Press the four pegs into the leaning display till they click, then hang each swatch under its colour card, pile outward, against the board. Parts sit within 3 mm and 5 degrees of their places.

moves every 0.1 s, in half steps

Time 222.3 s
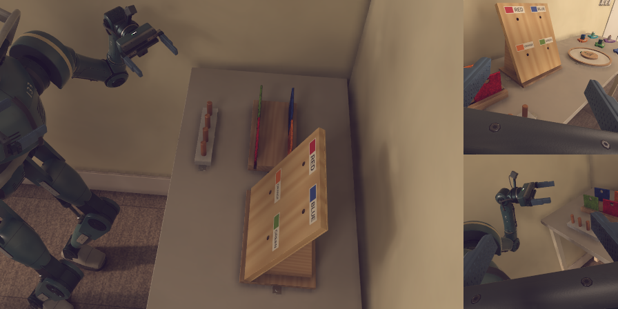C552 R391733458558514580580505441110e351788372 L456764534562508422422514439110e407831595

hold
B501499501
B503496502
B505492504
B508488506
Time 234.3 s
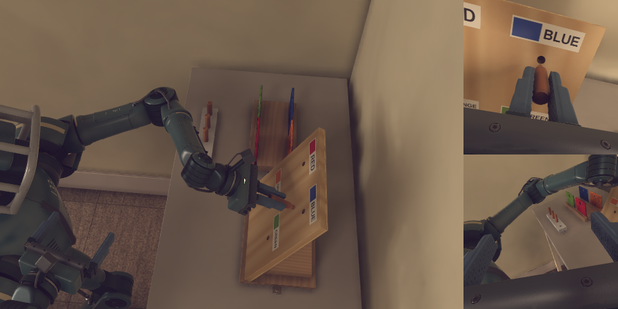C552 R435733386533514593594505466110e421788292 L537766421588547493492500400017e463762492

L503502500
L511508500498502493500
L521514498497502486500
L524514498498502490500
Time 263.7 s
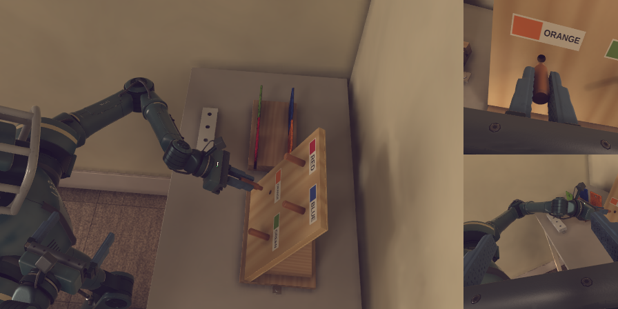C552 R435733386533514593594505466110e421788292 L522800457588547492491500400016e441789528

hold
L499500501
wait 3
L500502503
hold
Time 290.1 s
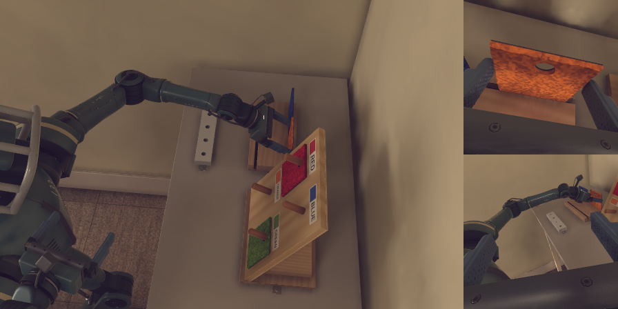C552 R435733386533514593594505466110e421788292 L552814509584554492491500400103e434787534

L457442464500500508500
L437460447502500515500
L424484435502500518500
L416492431501500520500e484484512
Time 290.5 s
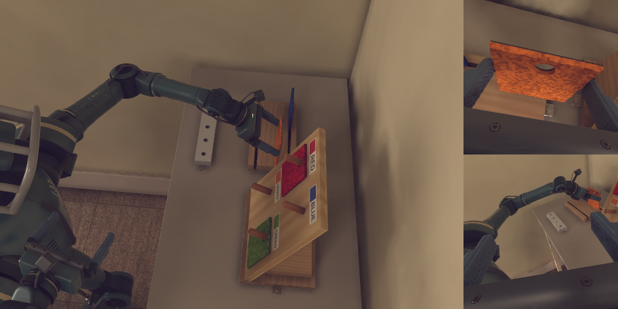C552 R435733386533514593594505466110e421788292 L540805499578562493491500400103e431783537

L416494429501500520500e490484507
L419494426502500521500e503486500
L423496421501500523500e517488491
L431494415501500523500
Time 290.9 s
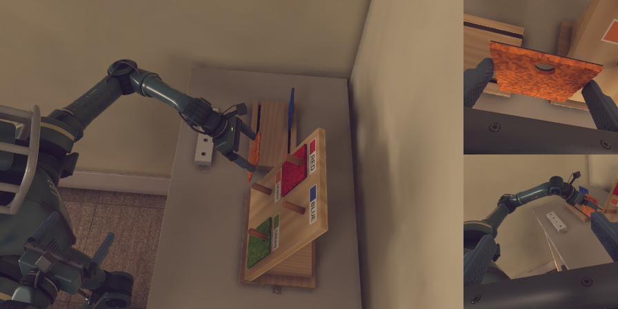C552 R435733386533514593594505466110e421788292 L524804486570571494491500400103e431780537

L440492409501500525500
L458492404501500525500
L473492408502500524500
L488494427502502518500
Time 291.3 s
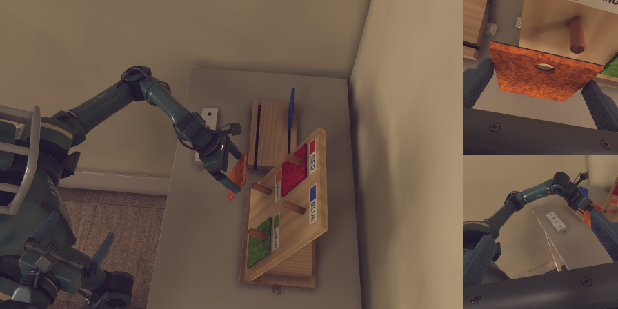C552 R435733386533514593594505466110e421788292 L513802464554584496491500400103e443777527

L496496451501502514500
L500498476
hold
hold
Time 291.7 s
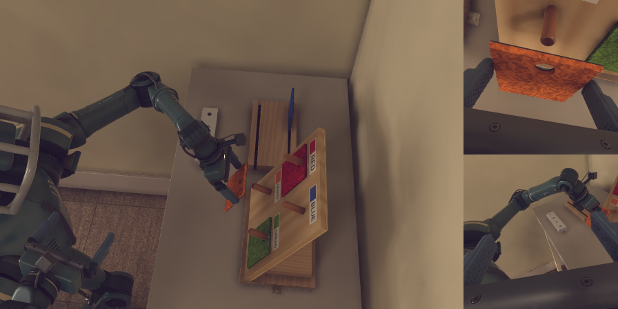C552 R435733386533514593594505466110e421788292 L512801458549587496491500400103e449776522

L500500500
L501502499
L513508498500500503500
L525516499
L530518497500500503500
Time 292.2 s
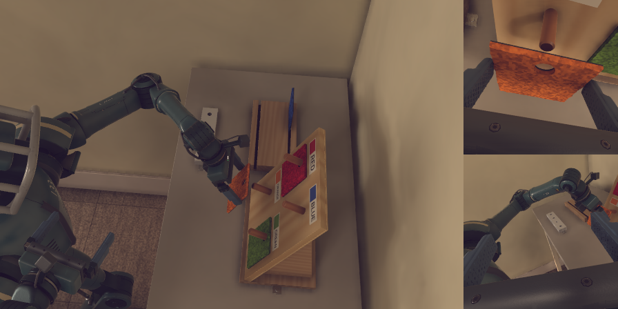C552 R435733386533514593594505466110e421788292 L515803457548588496491500400103e450777520

L527516497
L527514497
L531516499
L535518497
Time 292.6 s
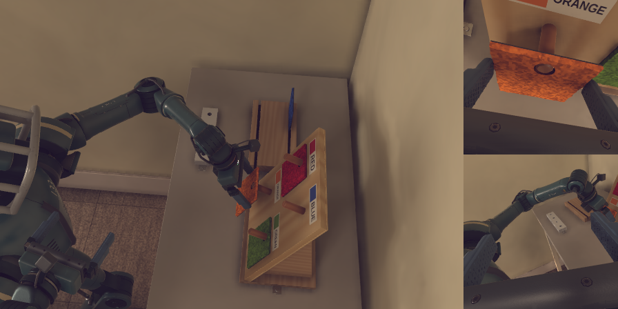C552 R435733386533514593594505466110e421788292 L520806457547588496491500400103e452778517

L538520497
L537520496
L532518497
L523514499
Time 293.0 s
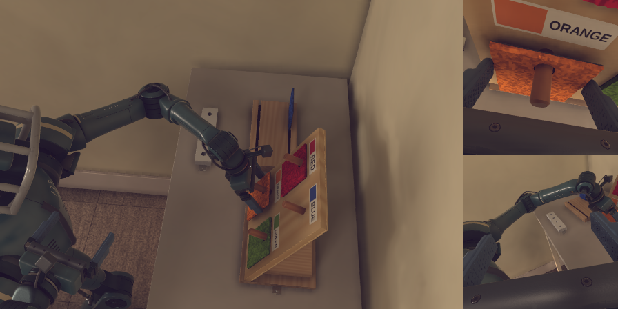C552 R435733386533514593594505466110e421788292 L528810456547588496491500400103e455780513

L514508499
L506504500e503494497
hold
hold
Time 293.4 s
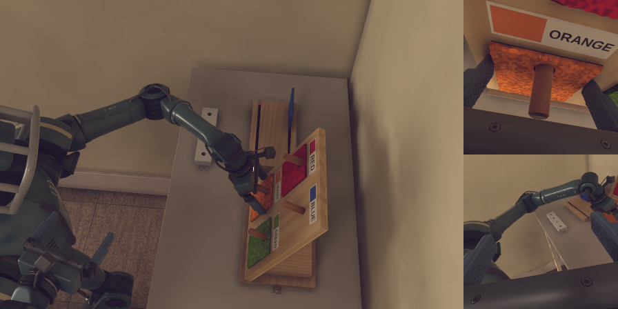C552 R435733386533514593594505466110e421788292 L530811456547588496491500400103e455779513

L503502500500500500510
L501500499
hold
L497500497
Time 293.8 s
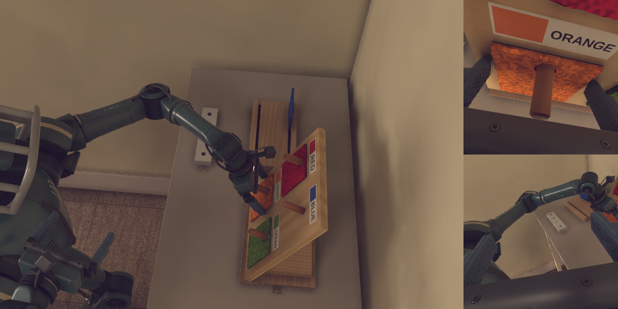C552 R435733387533514593594505466110e421788292 L530811456547588496491500400109e455779513

L479490499
L457478509
L439474534500500494500
L432480560498500490500
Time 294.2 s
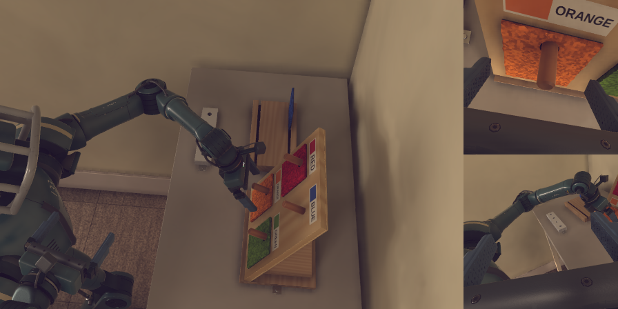C552 R435733386533514593594505466110e421788292 L522808459549587496491501400110e451778519

L438492582498500487500
L453500598499500486500
L481506607499500483500
L505506610498500482500
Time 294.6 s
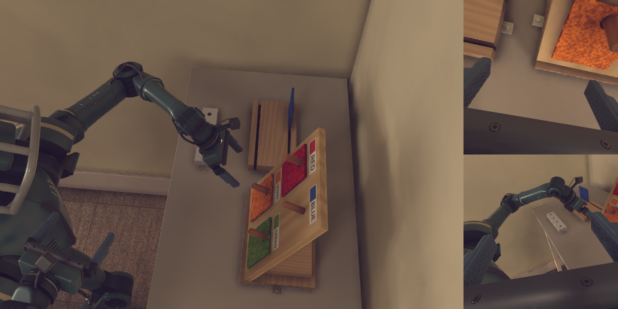C552 R435733386533514593594505466110e421788292 L513807479558581495491500400110e432780536

L526504611499500480500
L537504607499498480500
L547504606498498482500
L550504603498500482500
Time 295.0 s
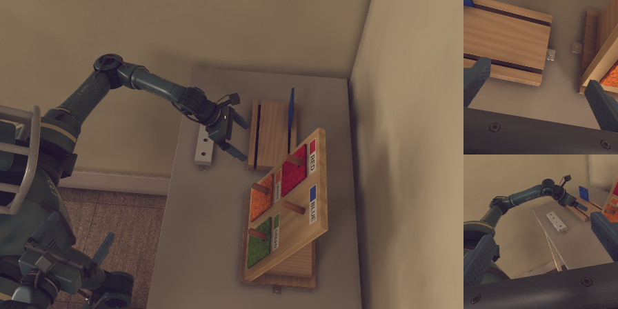C552 R435733386533514593594505466110e421788292 L520808502569572494492500400110e419780543

L553504603499500483500
L554504601501500482500
L557504598499500480500e499498501
L558504597498500482500
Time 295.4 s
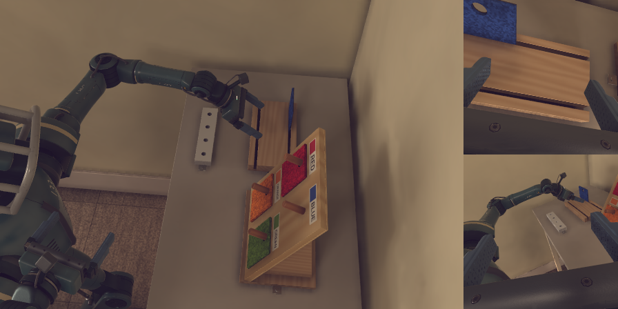C552 R435733386533514593594505466110e421788292 L532809524578562493491500400110e416780544

L558500591499498483500
L553504584498498485500
L542504566498500487500
L532502545500500492500
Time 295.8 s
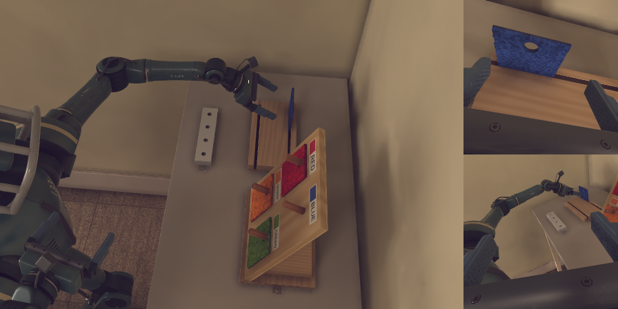C552 R435733386533514593594505466110e421788292 L542809540584554493492500400110e421782542

L516502521501500496500
L506500505
hold
hold
hold
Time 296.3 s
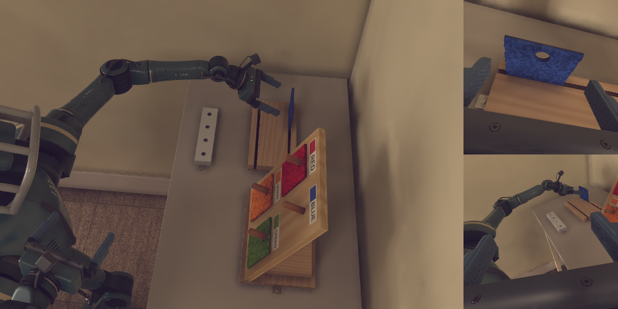C552 R435733386533514593594505466110e421788292 L545810544586551493492500400110e423783541

hold
L501498499
hold
hold
hold
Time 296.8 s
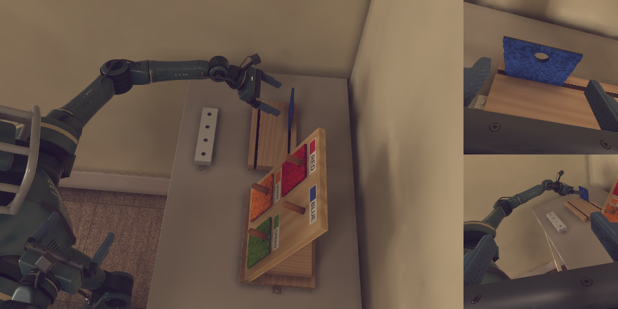C552 R435733386533514593594505466110e421788292 L546809544586551493492500400110e424783541

L514518499
L528534499499502501500
L534538496
L532530497
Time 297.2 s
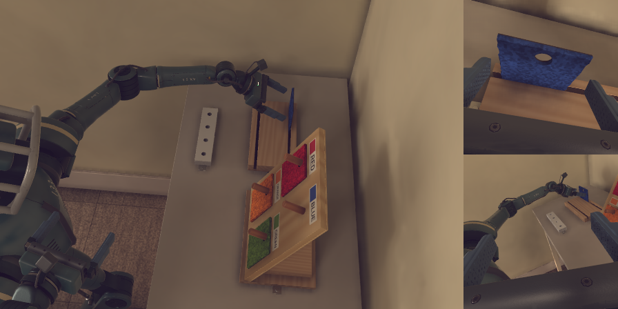C552 R435733386533514593594505466110e421788292 L551816544585552492491500400110e429786538

L530522497
L527514497
L517508499
hold
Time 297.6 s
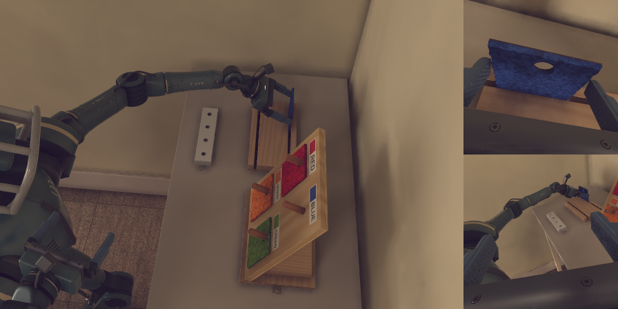C552 R435733386533514593594505466110e421788292 L556818543585552492491500400110e435788533

hold
L500500500500500500490
L500500500
hold
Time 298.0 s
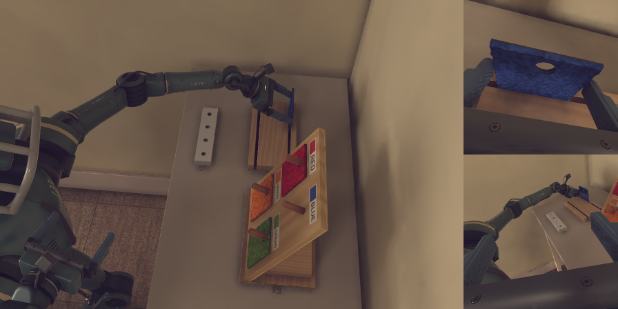C552 R435733386533514593594505466110e421788292 L556818543585552492491500400103e435788533

hold
hold
L500500500500500500496
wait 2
L500474500
L498448496
L486428477500500503500
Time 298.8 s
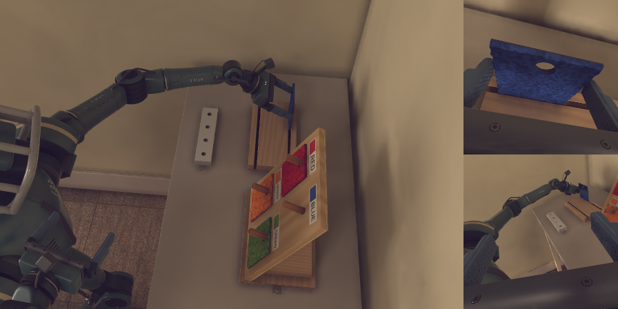C552 R435733386533514593594505466110e421788292 L555811543585552492491500400103e435786534

L475426450500500506500
L466434428500500508500
L460446414499500510500
L458452407500500511500
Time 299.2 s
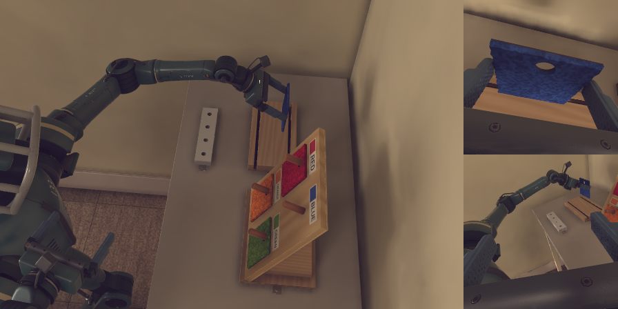C552 R435733386533514593594505466110e421788292 L548798527582557492491500400103e429780538

L456454406500500511500
L456456406500500511500
L458456404500500511500
L462458400500502511500e521478486
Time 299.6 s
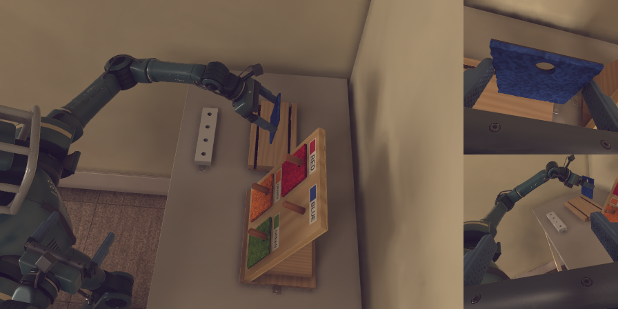C552 R435733386533514593594505466110e421788292 L539789509578563493492500400103e429776538

L467460397500502511500e533476479
L473464396499500513500e540476471
L476466393499500513500
L480468392502500513500
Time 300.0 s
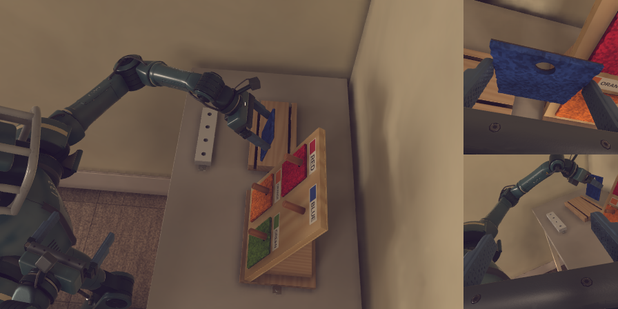C552 R435733386533514593594505466110e421788292 L533781487572569493491499400103e437771532

L481468390502502513500
L484472390500500511500
L488474392499500513500
L491474389501500514500
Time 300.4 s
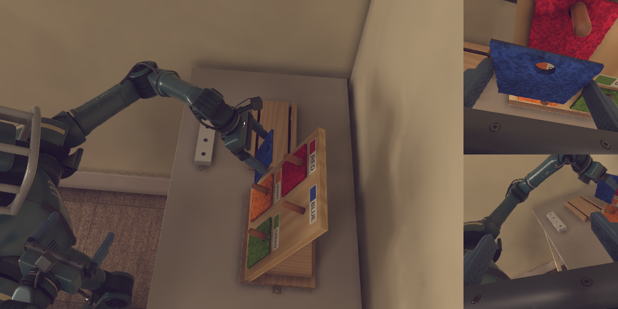C552 R435733386533514593594505466110e421788292 L529774461564577494491500400103e450765519

L492476390502502513500
L494478388500502511500
L495478390500500511500
L497480391500500511500
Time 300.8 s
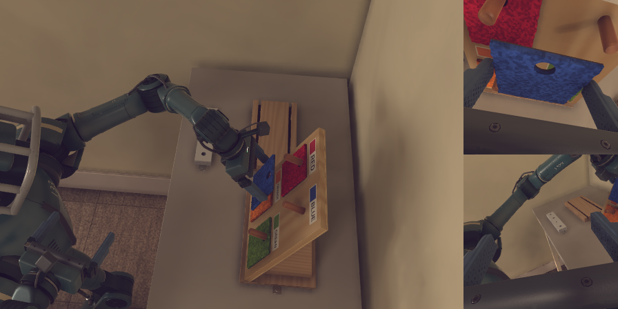C552 R435733387533514593594505466110e421788292 L528770440557582495491500400103e459757499

L499482401500500508500
L500486424500500508500
L499492448500500506500
L500496473
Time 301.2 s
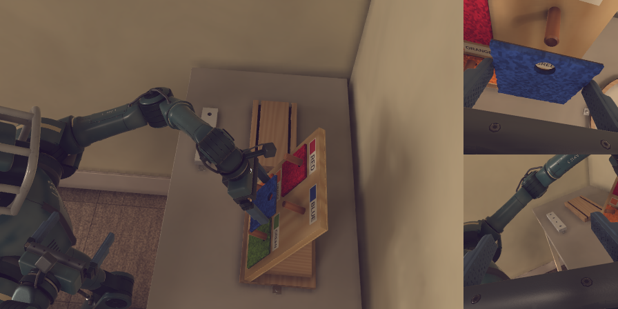C552 R435733386533514593594505466110e421788292 L527767422552585495491500400103e462752482

hold
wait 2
L500500500
hold
L507504498
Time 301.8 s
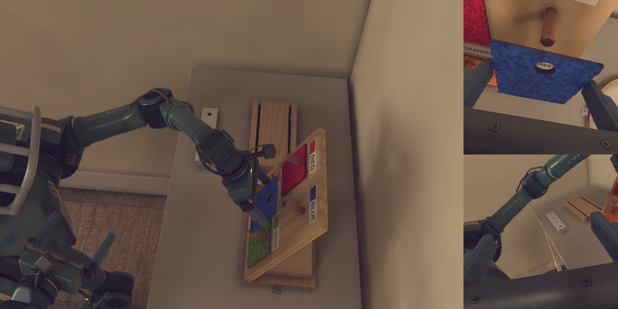C552 R435733386533514593594505466110e421788292 L528767421552585495491500400103e463752481

L520514499501500501500
L528518499
L527516497
L527514497
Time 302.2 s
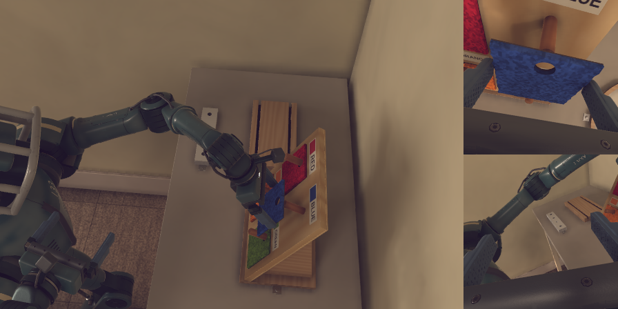C552 R435733386533514593594505466110e421788292 L533770421551586496491500400103e463753479

L528516499
L532518497
L538520497
L539520495
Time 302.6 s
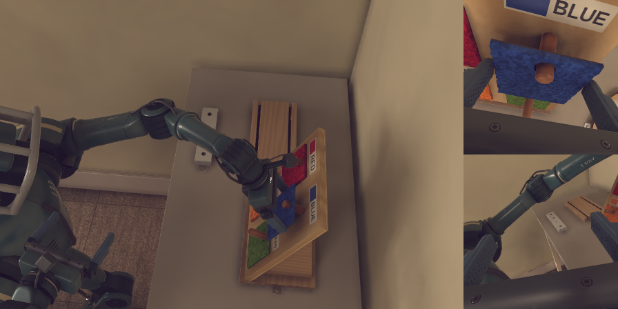C552 R435733386533514593594505466110e421788292 L540774421551586496491500400103e464755474

L534518496
L527516497
L517512499
L510506498
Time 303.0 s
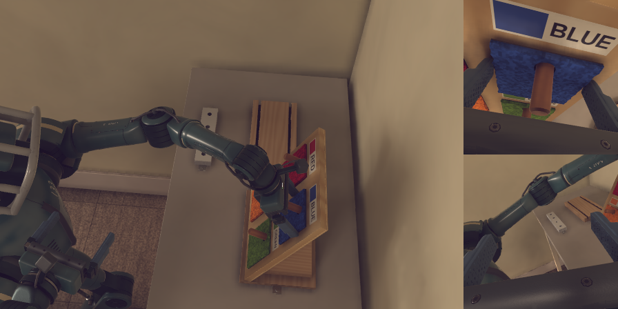C552 R435733386533514593594505466110e421788292 L546777420552586496491500400103e464756469

hold
hold
hold
L503500500500500500510
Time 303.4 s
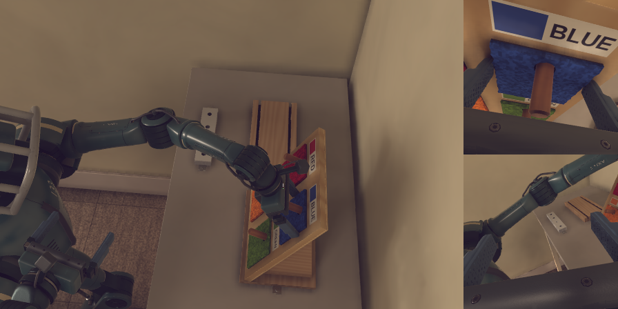C552 R435733386533514593594505466110e421788292 L546777420551586496491500400103e464756469

L500500500
L501500501
L497498503
L480490504
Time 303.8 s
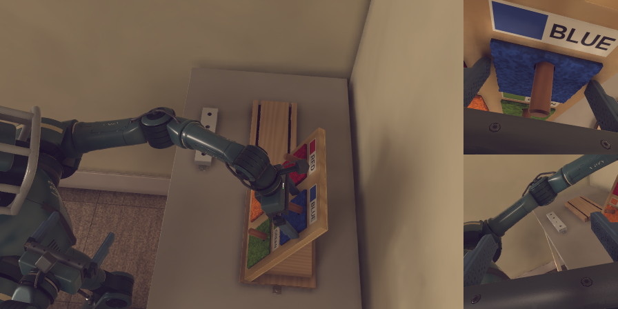C552 R435733386533514593594505466110e421788292 L545777420551586496491500400110e464756469

L458478505
L435466511498500496500
L420460522498500490500
L417464540499500483500
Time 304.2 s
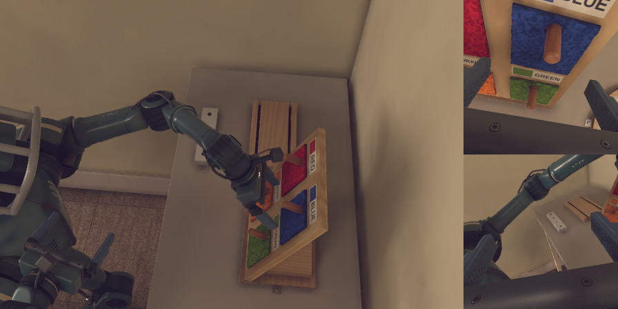C552 R435733386533514593594505466110e421788292 L533771422555584495491500400110e463754482

L419470553498500476500
L423474557497500473500
L430476555497500473500
L444482543498500479500
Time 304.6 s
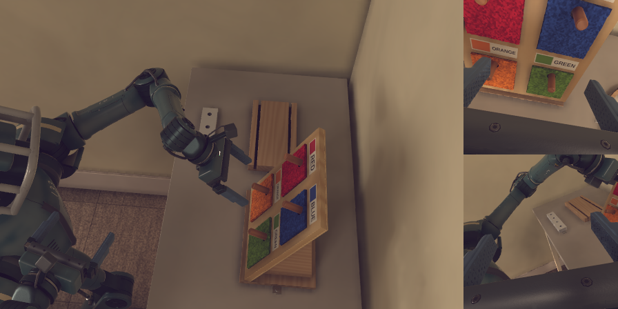C552 R435733386533514593594505466110e421788292 L515764435571570494491500400110e457756503

L462488530499500486500
L482494514
hold
L500500500500500500500
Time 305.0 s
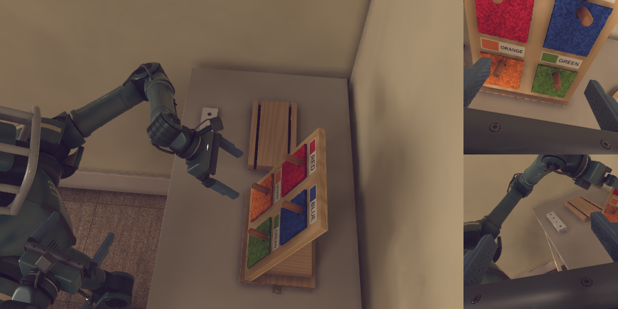C552 R435733386533514593594505466110e421788292 L511763438574567493491500400110e454756509

hold
hold
hold
hold
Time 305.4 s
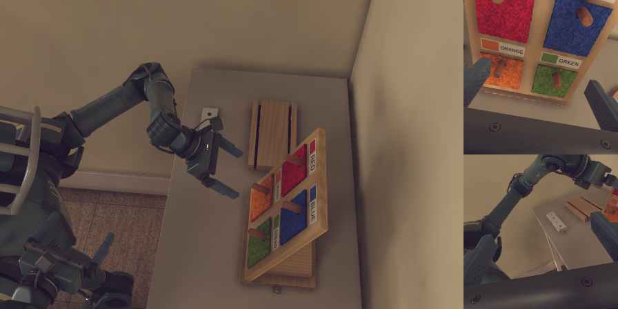C552 R435733386533514593594505466110e421788292 L511763438574566493491500400110e454756509

hold
hold
hold
hold
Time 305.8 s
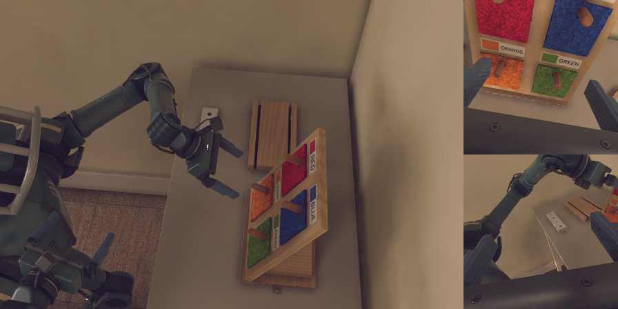C552 R435733386533514593594505466110e421788292 L511763438574566493491500400110e454756509

done
